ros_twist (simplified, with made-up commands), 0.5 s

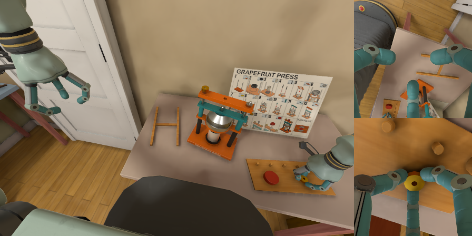R 405 -441 22, 0 0 -100, 1 -100 0, 22, tips 0 -17 146, 18 10 146, -18 10 146. L 333 370 340, 1 0 -100, 64 77 0, 50, tips 0 33 133, 28 -16 134, -28 -16 134. Base. Camera 102 16 600, 67 14 -73, 20 -98 0

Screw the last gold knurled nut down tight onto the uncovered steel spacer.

right_twist: {linear: {x: 0.035, y: 0.057, z: 0.126}, angular: {x: 0.00, y: 0.00, z: 0.37}}
right_gripper: {position: 0.008}
right_thumb: {thumb_x: 0.000, thumb_y: 0.000, thumb_z: 0.000}
right_index: {index_x: 0.000, index_y: 0.000, index_z: 0.000}
right_middle: {middle_x: 0.000, middle_y: 0.000, middle_z: 0.000}
left_twist: {linear: {x: 0.000, y: -0.001, z: 0.000}, angular: {x: 0.00, y: 0.00, z: 0.00}}
left_gripper: {position: 0.050}
left_thumb: {thumb_x: 0.000, thumb_y: 0.000, thumb_z: 0.000}
left_index: {index_x: 0.000, index_y: 0.000, index_z: 0.000}
left_middle: {middle_x: 0.000, middle_y: 0.000, middle_z: 0.000}
cmd_vel: {linear: {x: 0.000, y: 0.000}, angular: {z: 0.000}}
